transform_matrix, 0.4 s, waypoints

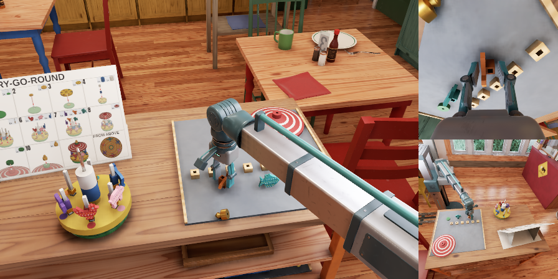R 360 -668 887, 0 0 -100, 63 -78 0, 37. Base. Camera 526 73 1649, -13 -77 -63, -98 18 -1
matrix: 0.776 0.630 -0.002 0.360 0.630 -0.776 0.000 -0.668 -0.002 -0.001 -1.000 0.887; gripper: 0.037
base: 0.000 0.000 0.000

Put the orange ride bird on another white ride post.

matrix: 0.776 0.630 -0.002 0.360 0.630 -0.776 -0.001 -0.668 -0.002 0.000 -1.000 0.883; gripper: 0.014
